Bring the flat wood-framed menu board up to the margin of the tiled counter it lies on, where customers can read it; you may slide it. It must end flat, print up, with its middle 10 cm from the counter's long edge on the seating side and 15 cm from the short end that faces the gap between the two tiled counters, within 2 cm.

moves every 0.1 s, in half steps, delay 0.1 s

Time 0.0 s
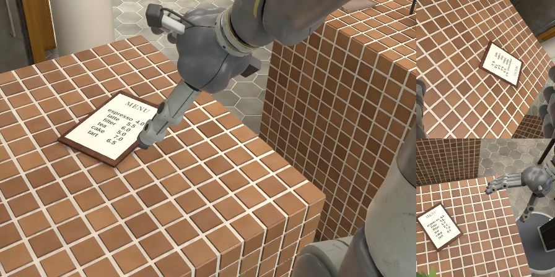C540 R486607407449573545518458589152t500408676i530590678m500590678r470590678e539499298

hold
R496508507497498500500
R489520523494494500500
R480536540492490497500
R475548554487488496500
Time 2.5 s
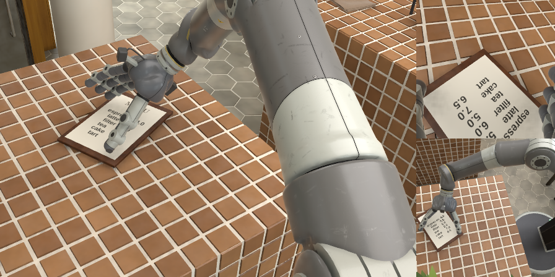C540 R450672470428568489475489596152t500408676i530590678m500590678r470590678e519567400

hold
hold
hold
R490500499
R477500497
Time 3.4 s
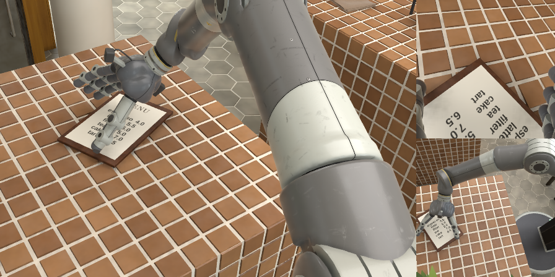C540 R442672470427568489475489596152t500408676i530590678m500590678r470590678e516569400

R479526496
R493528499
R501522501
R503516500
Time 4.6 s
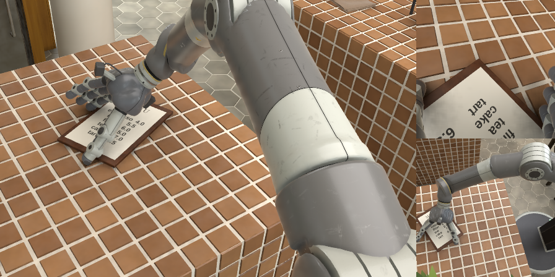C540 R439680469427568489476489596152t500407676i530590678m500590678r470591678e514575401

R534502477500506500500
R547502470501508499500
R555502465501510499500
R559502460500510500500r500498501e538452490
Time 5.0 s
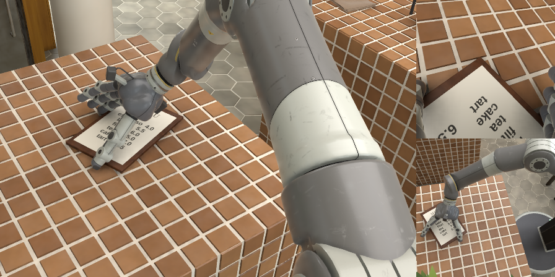C540 R446680465427568493480489597152t500407676i530590678m500590678r470592678e519567400

R561502459500510500500e538454487
R562502460500510500500e541458487
R562502460500510500500r500497501
R562502460500510500500
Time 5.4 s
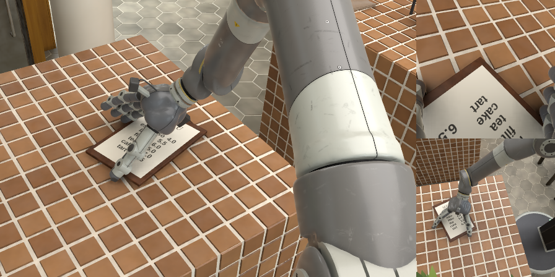C540 R459680457426568500489488599152t500407676i530590678m500590678r470591678e528557397

R562502460500510500500
R562502460500510500500
R562502460500508500500
R561502459500508500500
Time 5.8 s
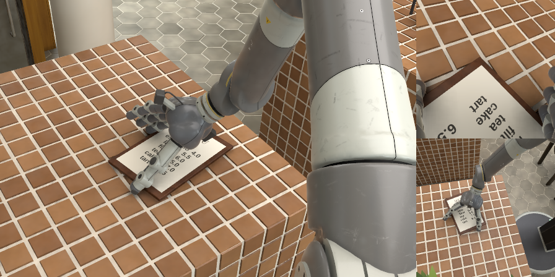C540 R473680449426567506497488599152t500407676i530590678m500590678r470590678e538549394

R561502462500510500500
R561502462499510499500
R562502460499510499500
R562502460500510500500
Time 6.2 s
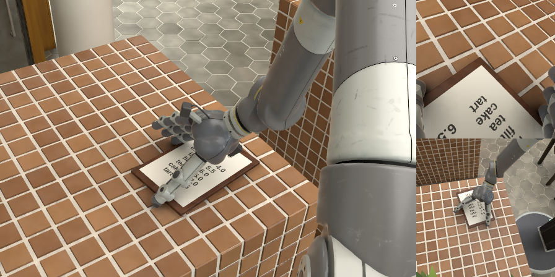C540 R486680440427568511505488599152t500407676i530590678m500590678r470590678e548544390

R564502462500510500500
R561502462500510500500
R552502467500510500500r500499501
R545502472500508500500
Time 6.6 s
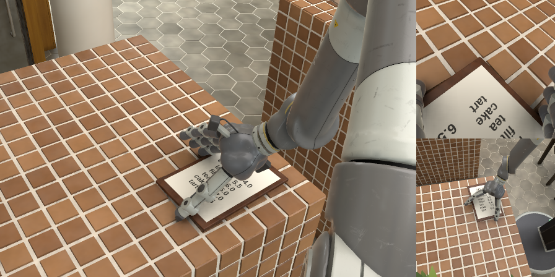C540 R499680432428568517513488598152t500407676i530590678m500590678r470590678e557541386

R535502479500504500500
R525502486500504500500
R513502493
Rr500498500
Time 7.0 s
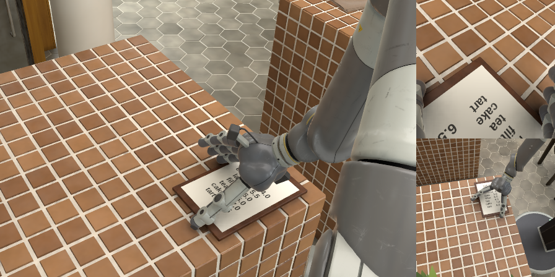C540 R506680427429568521517488598152t500407676i530590678m500590678r470591678e562539383

hold
hold
R503498500
R503492500
R501478501
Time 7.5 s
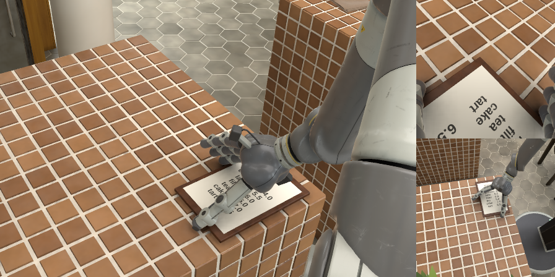C540 R507680427429568521518488598152t500407676i530590678m500590678r470590678e562539383

R501460499
R507442493r500501500
R514428486
R525422477
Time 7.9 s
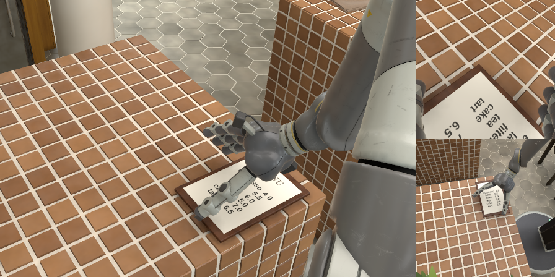C540 R509669426430568521518488598152t500407676i530590678m500590678r470590678e561532378

R534426469
R538440462
R537456463
R531472472
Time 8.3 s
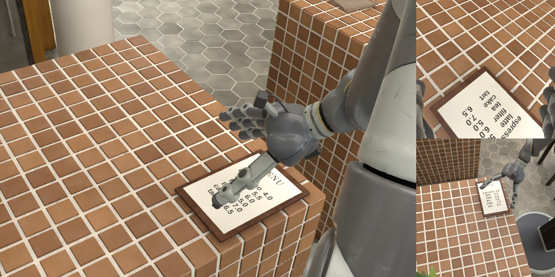C540 R517655418430568522519488597152t500407676i530590678m500590678r470591678e559519364

R524484479
R513492487
hold
hold
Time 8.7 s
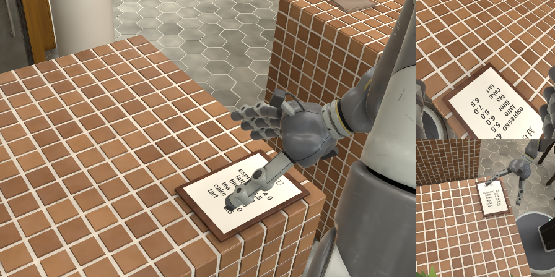C540 R521651415430568522518488598152t500407676i530590678m500590678r470591678e559515359

hold
hold
R500500500
hold
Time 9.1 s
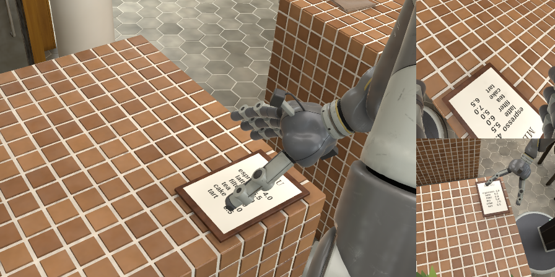C540 R521651415429568521518488598152t500407676i530590678m500590678r470591678e559515359

hold
hold
hold
hold
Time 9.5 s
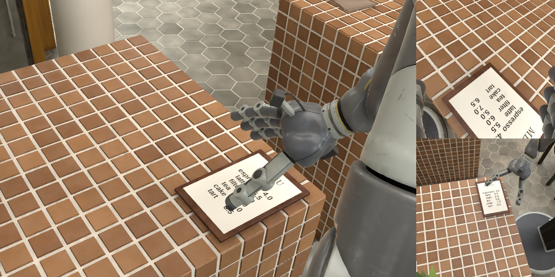C540 R521651415429568521518488598152t500407676i530590678m500590678r470591678e559515359

done
